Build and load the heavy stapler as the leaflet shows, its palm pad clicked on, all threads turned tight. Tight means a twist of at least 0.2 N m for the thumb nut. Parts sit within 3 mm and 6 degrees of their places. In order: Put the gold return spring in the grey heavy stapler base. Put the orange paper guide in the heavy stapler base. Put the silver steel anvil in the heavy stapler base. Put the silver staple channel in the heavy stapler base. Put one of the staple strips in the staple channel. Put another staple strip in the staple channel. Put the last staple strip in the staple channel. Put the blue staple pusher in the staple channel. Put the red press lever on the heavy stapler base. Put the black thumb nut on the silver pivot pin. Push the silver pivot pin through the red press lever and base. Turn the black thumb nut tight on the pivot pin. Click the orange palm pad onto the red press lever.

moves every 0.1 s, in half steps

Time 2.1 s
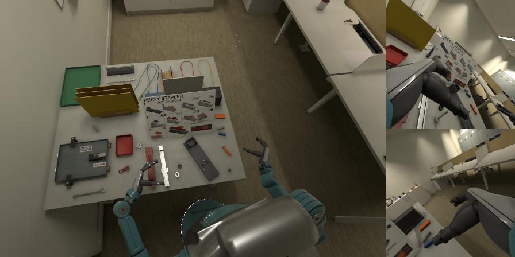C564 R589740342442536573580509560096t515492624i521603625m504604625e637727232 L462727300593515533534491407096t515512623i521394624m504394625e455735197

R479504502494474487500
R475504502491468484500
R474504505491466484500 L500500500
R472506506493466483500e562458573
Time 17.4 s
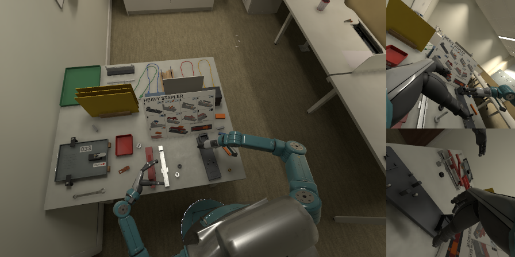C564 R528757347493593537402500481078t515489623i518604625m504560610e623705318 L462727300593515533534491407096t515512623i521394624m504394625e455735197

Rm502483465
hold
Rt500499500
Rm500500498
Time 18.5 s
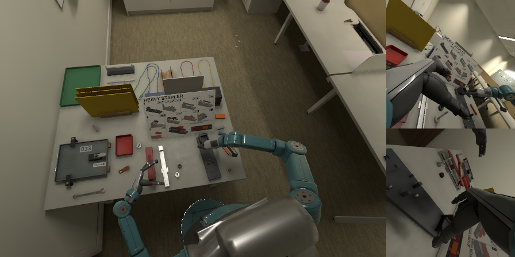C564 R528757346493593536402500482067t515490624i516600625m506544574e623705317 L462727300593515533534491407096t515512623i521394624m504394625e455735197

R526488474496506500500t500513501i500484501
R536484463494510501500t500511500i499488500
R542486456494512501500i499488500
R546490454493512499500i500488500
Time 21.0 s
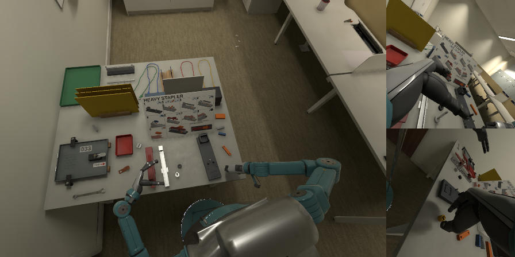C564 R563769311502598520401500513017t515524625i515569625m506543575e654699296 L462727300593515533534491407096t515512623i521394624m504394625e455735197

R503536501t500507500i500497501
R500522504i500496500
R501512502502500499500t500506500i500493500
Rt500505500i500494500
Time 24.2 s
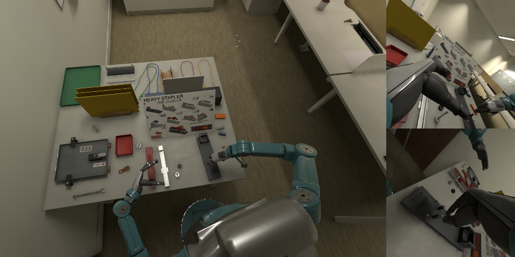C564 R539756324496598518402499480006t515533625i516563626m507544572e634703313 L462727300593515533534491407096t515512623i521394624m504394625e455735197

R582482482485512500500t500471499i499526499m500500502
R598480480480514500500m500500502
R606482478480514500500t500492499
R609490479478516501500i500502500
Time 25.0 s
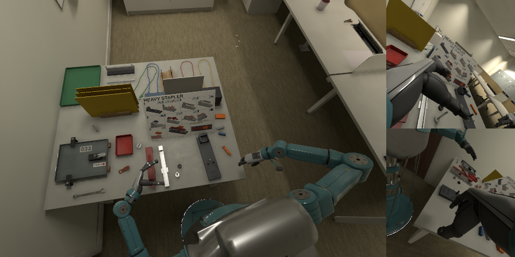C564 R584753315496599488400497504040t515509624i515584625m507544574e664674293 L462727300593515533534491407096t515512623i521394624m504394625e455735197

R610510483478518499500
R608516482478516501500
R605524481478514501500
R598532480480512500500
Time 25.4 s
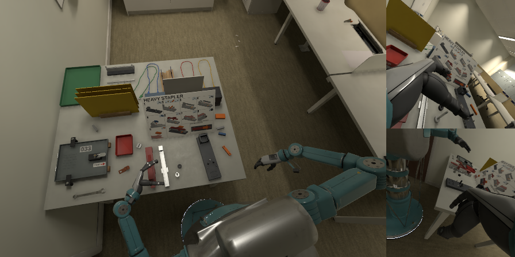C564 R607758310494596473401498516040t515509624i515584625m507544574e667662285 L462727300593515533534491407096t515512623i521394624m504394625e455735197

R588538477485510500500
R566534482489508500500
R543524488493506499500
R521514493
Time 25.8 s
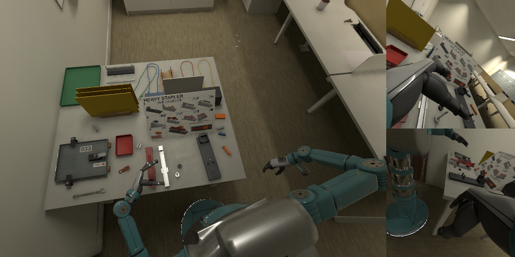C564 R620764306492594467402500522040t515509624i515584625m507544574e668662284 L462727300593515533534491407096t515512623i521394624m504394625e455735197

hold
R500500500
hold
hold
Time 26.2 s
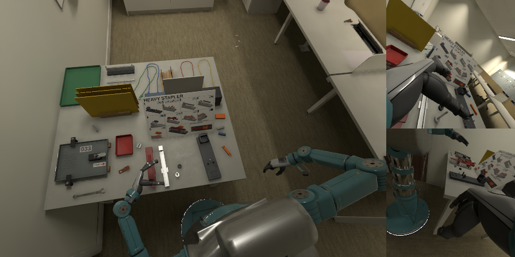C564 R620764306493594467402500522040t515509624i515584625m507544574e668662284 L462727300593515533534491407096t515512623i521394624m504394625e455735197

B498500500
B495501500
B492502500
B490503500
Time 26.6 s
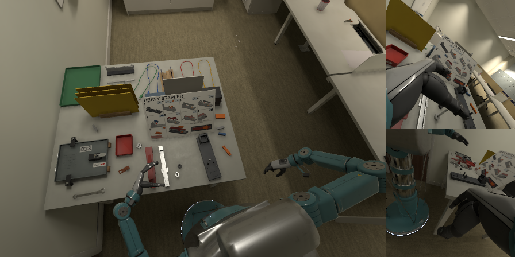C564 R621764304493594467402500522040t515509624i515584625m507544574e668662282 L462727297593515533534491407096t515512623i521394624m504394625e456735195

B489503500
B490502500
B493502500
hold
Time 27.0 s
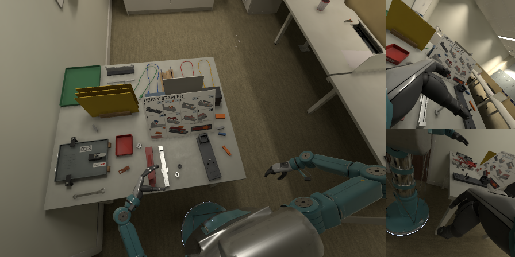C564 R621764299493594467402500522040t515509624i515584625m507544574e669662278 L463727293593515533534491407096t515512623i521394624m504394625e456735191

hold
hold
hold
hold
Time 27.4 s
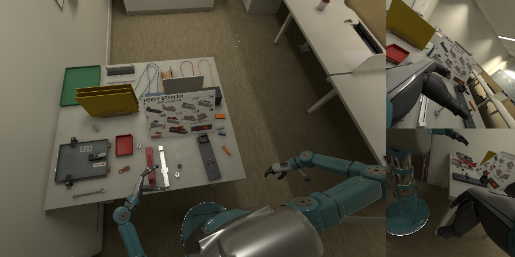C564 R621764300493594467402500522040t515509624i515584625m507544574e669662278 L463727293593515533534491407096t515512623i521394624m504394625e456735191

hold
hold
hold
B498501500
B495501500
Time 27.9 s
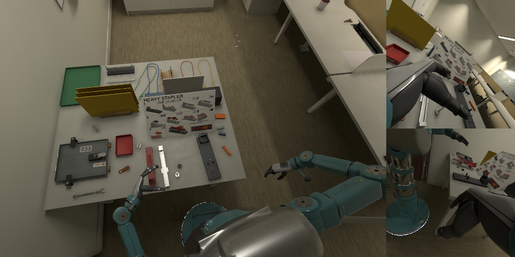C564 R621764299493594467402500522040t515509624i515584625m507544574e669662278 L463727293593515533534491407096t515512623i521394624m504394625e456735191

B492502500
B490503500
B488503499
B487503499
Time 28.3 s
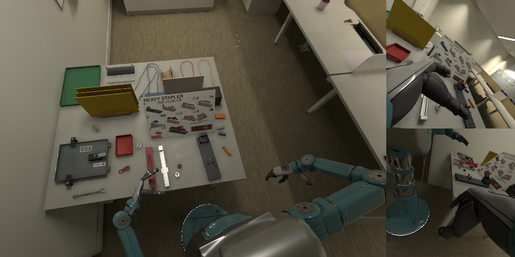C564 R622764294493594467402500522040t515509624i515584625m507544574e669662273 L463727288593515533534491407096t515512623i521394624m504394625e457735186

B487503500
B487503500
B487503500
B489503500
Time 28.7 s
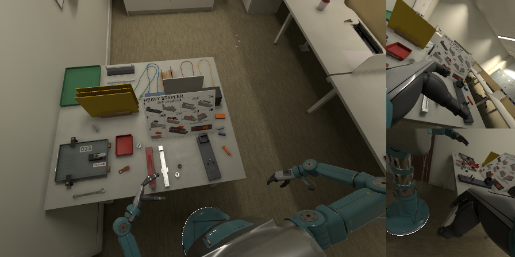C564 R623764288493594467402500522040t515509624i515584625m507544574e671662267 L465727282593515533534491407096t515512623i521394624m504394625e458735180

B491503500
B493502499
B496501499
hold
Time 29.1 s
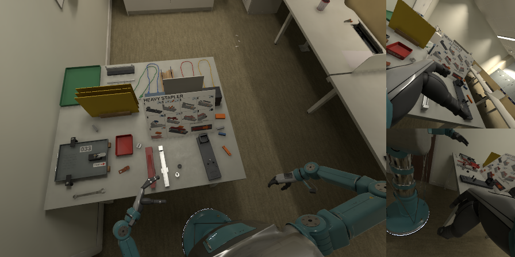C564 R624764285493594467402500522040t515509624i515584625m507544574e671662263 L465727279593515533534491406096t515512623i521394624m504394625e458735177

hold
hold
hold
hold
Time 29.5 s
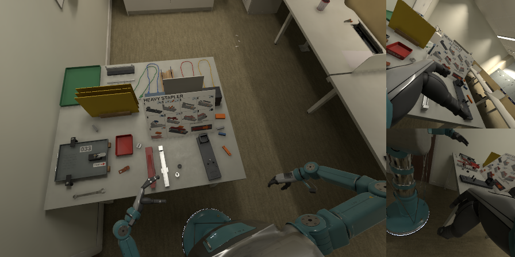C564 R623764286493594467402500522040t515509624i515584625m507544574e671662264 L465727280593515533534491406096t515512623i521394624m504394625e458735177

hold
B499500500
B497501500
B494502500
B492502500
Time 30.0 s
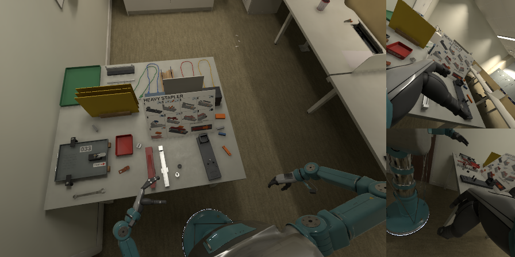C564 R624764284493594467402500522040t515509624i515584625m507544574e671662262 L465727278593515533534491406096t515512623i521394624m504394625e458735176

B491502500
B490502500
B489503500
B487503501
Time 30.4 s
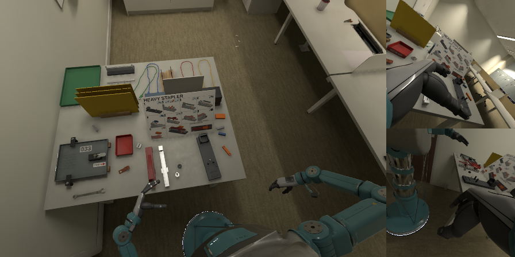C564 R624764280493594467402500522040t515509624i515584625m507544574e672662258 L466727274593515533534491406096t515512623i521394624m504394625e459735171

B486503501
B485504500
B485504500
B485504500
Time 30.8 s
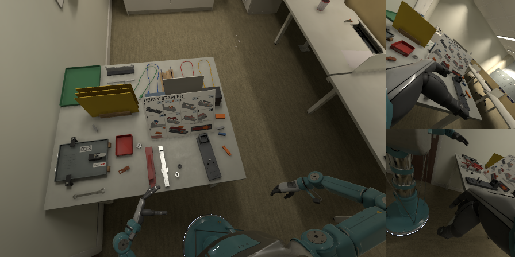C564 R625764274493594467402500522040t515509624i515584625m507544574e673662251 L467727268593515533534491406096t515512623i521394624m504394625e460735164

B486503500
B486503500
B486503501
B487504501
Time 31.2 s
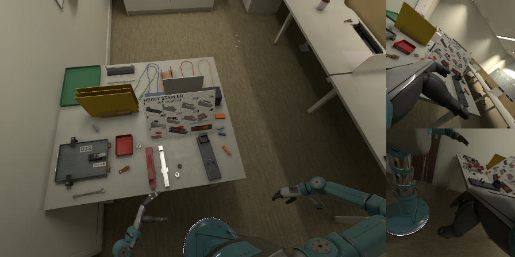C564 R626764267493594467402500522040t515509624i515584625m507544574e674662245 L468727260593515533534491407096t515512623i521394624m504394625e461735158

B489503500
B490502500
B492502500
B493502500
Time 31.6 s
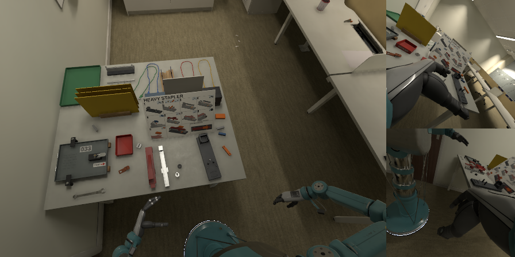C564 R627764262493594467402500522040t515509624i515584625m507544574e674662240 L468727256593515533534491407096t515512623i521394624m504394625e462735153

B495501500
B497501500
hold
hold
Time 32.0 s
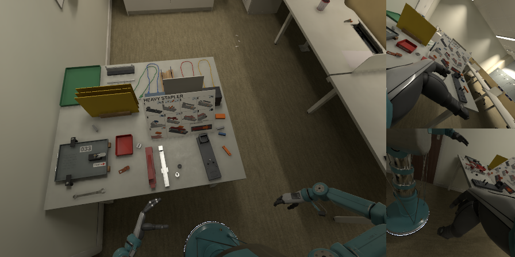C564 R627764261493594467402500522040t515509624i515584625m507544574e675662239 L469727254593515533534491407096t515512623i521394624m504394625e462735152

hold
R498502501
R491506499500496500500
R480512498499490503500
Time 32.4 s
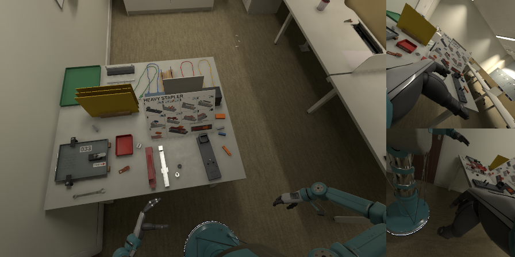C564 R626764261493594467402500521040t515509624i515584625m507544574e674663239 L469727254593515533534491407096t515512623i521394624m504394625e462735152

R464518498497486503500
R451528497495482504500
R439534496496478506500
R427540492497476508500
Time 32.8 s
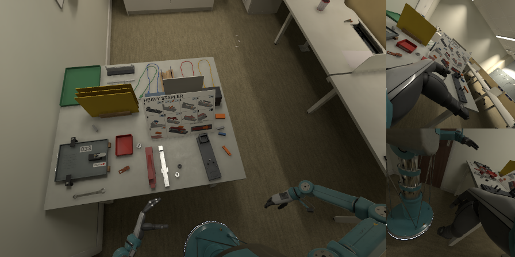C564 R614771259495593463400496505040t515509624i515584625m507544574e672673244 L469727254593515533534491407096t515512623i521394624m504394625e462735152

R417544490498478510500e476586521
R410548484498482510500e473600507
R411550480498488510500e470606491
R410548482499494509500e465606480
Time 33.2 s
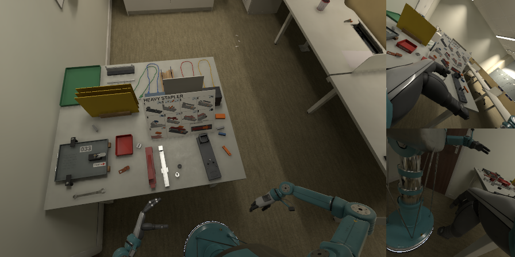C564 R595781256492592460401489493040t515509624i515584625m507544574e666693247 L468727254593515533534491407096t515512623i521394624m504394625e462735152

R416548482499502507500e463606466
R423546483498510505500e462600451
R438546483496518502500e462590438
R453546483495522498500e462580427
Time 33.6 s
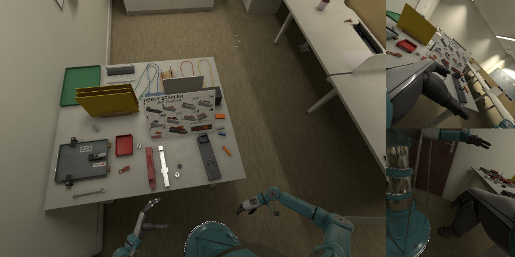C564 R580792252486590459401486503040t515509624i515584625m507544574e658715237 L468727254593515533534491407096t515512623i521394624m504394625e462735152

R471548482493526494500e462568423
R483546481492528491500e465554424
R496542480491528489500e468542427
R504536479491526489500e474530435
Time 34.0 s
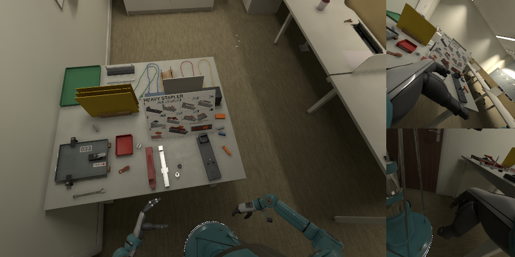C564 R577800248484588456402493521040t515509624i515584625m507544574e650727221 L468727254593515533534491407096t515512623i521394624m504394625e462735152

R508532479492522491500e479520446
R508524483492516492500e483514461
R507514491496508495500e490508476
R503506497498504496500
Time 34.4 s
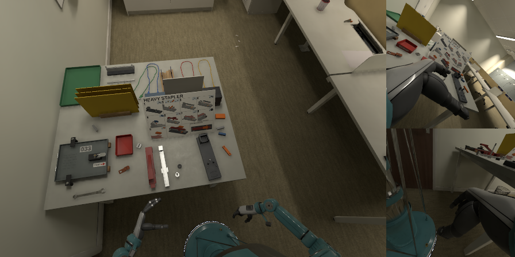C564 R579805245483587453406500533040t515509624i515584625m507544574e646731212 L468727254593515533534491407096t515512623i521394624m504394625e462735152

hold
hold
hold
Rt500496500i500504500 L485500491
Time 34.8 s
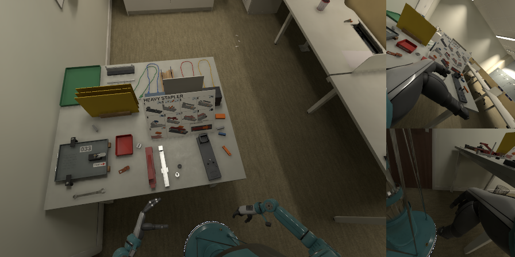C564 R578805245483587453406500534040t515509624i515584625m507544574e646731211 L468727254593515533534491407096t515512623i521394624m504394625e462735152

Rt500491500i500510500 L467500479
Rt500486500i500514500 L440500463
Rt500483499i500516499 L418500452
Rt500487498i500512498 L410500447
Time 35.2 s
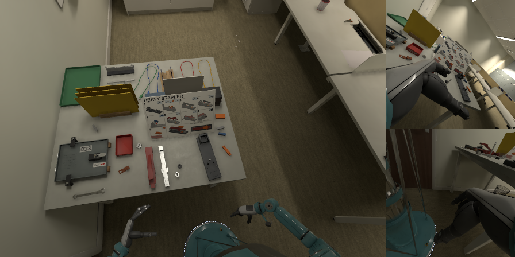C564 R578805245483587453406500534066t515492624i515602625m507544574e646731211 L454727246593515533535491407096t515512623i521394624m504394625e458733148

L414500448
Rt500497499 L434500459
L456500473
L477500488
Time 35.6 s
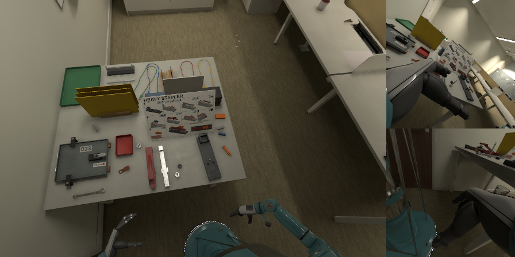C564 R578805245483587453406500534072t515488623i515606624m507544574e646731211 L441727238593515533535491407096t515512623i521394624m504394625e453729146

hold
hold
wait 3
R500506500 L500506500
R501514497e503512503 L500514500e503516501
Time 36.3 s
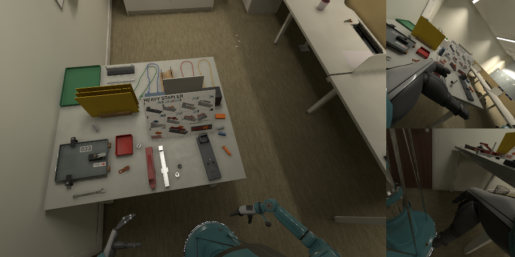C564 R578806245483587453406500534072t515488623i515606624m507544574e646731211 L441728238593515533534491407096t515512623i521394624m504394625e452729146

R499522498e507520506 L500524500e501528502
R500530500e505528507 L500530500e501534502
R501536502e502532506 L500536500e501538502
R500544500e501538506 L500544500e502542504
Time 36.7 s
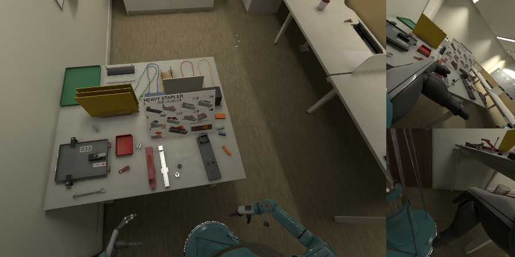C564 R578811245484587453406500534072t515488623i515606624m507544574e647736212 L441733238593515533534491407096t515512623i521394624m504394625e453736147

R500550500e497542508 L500552500e503544503
R500548500e499540507 L500550500e503544503
R502546499498500501500e501540506 L500546500e501542502
R502542499e502538506 L500542500e501542502
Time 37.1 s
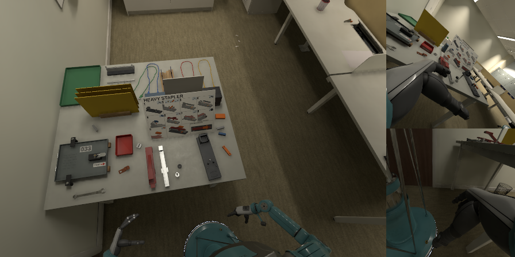C564 R579823244483586452406500534072t515488623i515606624m507544574e647745214 L441745238593515533534491407096t515512623i521394624m504394625e453745147

R500542500e502538504 L500540500e501542502
R499542498e502538504 L500542500e501542502
R499540498e503536503 L500540500497500499500e498542501
R500540500e502538506 L500540500e501542502
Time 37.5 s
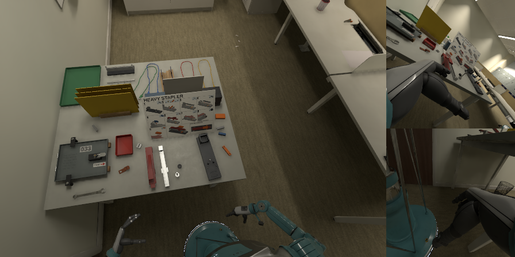C564 R579832244483586452406500534072t515488623i515606624m507544574e647753215 L441754238593515533534490407096t515512623i521394624m504394625e454754148

R500542500e501538506 L500544500500500500500e501542502
R500542500e501538506 L500544500e501542502
R500544500e501538506 L498544501e501542502
R500542500e501536506 L500542500e501542502
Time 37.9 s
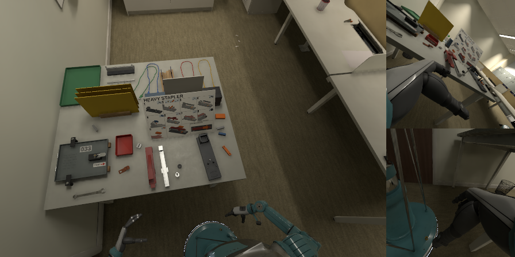C564 R579841244483586452406500534072t515488623i515606624m507544574e647761216 L441764238593515533534490407096t515512623i521394624m504394625e454763148

R500538500e502536506 L500540500e500540500
R502540499e502536506 L500542500e501540502
R500542500e501536506 L500540500e501540502
R500540500e501536506 L501538502e501540502
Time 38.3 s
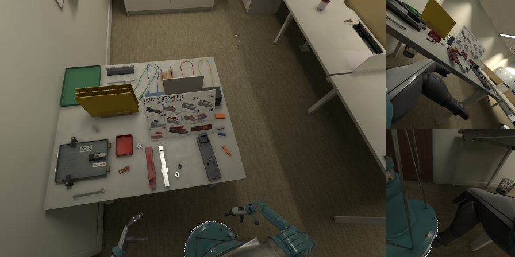C564 R579849244483586452406500534072t515488623i515606624m507544574e648769217 L441772238593515533534490407096t515512623i521394624m504394625e454772148

R500540500e501536506 L500540500e501540502
R500542500e501536506 L500542500e501540502
R500542500e499536507 L500542500e501540502
R500540500e501534506 L500540500e501540502
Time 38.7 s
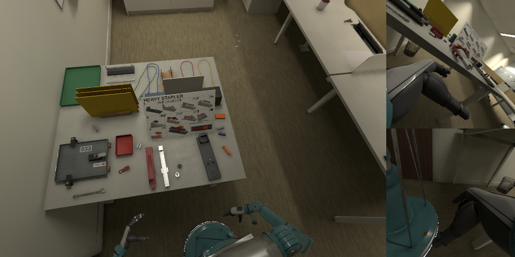C564 R579859244483586452406500534072t515488623i515606624m507544574e648777218 L441781238593515533534490407096t515512623i521394624m504394625e454781148

R500540500e501536506 L500542500e503540503
R500540500e501534508 L500540500e502540504
R500540500e501534508 L500540500e501540502
R500542500e501536508 L500540500e501540502
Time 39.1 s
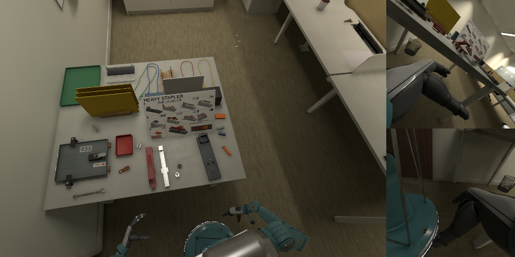C564 R579868244483586452406500534072t515488623i515606624m507544574e648784220 L441790238593515533534490407096t515512623i521394624m504394625e455789149

R500544500e499536509 L500542500e503542503
R500542500e499534509 L500542500e503540503
R498538501e501532508 L500538500e503538503
R501532502e504528509 L500532500e503536501
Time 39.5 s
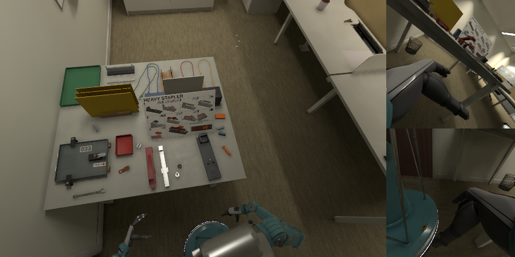C564 R579877244483586452406500534072t515488623i515606624m507544574e648792222 L441799238593515533535490407096t515512623i521394624m504394625e455798149

R501524502e506522508 L502524499e500532500
R500516500502500499500e505514507 L502514499e500520500
R498508501 L499506498502500499500
hold
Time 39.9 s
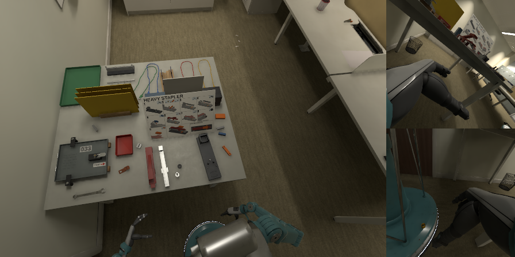C564 R578880245484587453406500533072t515488623i515606624m507544574e649795223 L441802238593514533534491407096t515512623i521394624m504394625e456803150

R500502500 L500502500
hold
hold
hold
hold
hold
hold
hold
R500500500
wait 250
R500502500t500502501i500497501
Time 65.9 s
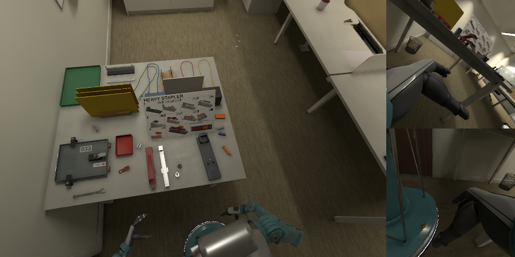C564 R578880245484587453406500534072t515488623i515606624m507544574e649795223 L441802238593514533534491407096t515512623i521394624m504394625e456803150

R498508494t500511502i500489502
R494518487
R491534480t500513501i500492501
R488548472t500504500i500495500
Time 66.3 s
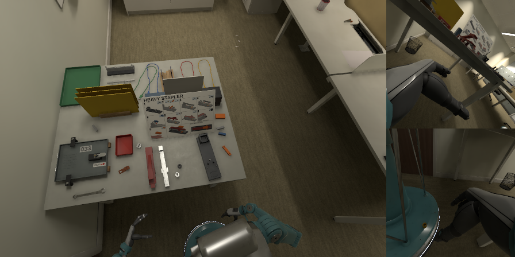C564 R577884242483587453406500534056t515499625i515595626m507544574e647797222 L441802238593514533534491407096t515512623i521394624m504394625e456803150

R484554468t500503500i500496500
R485556465500502500500t500501500i500498500
R485558465t500507500i500495500m500500498
R485558465t500499500i500499500m499500500
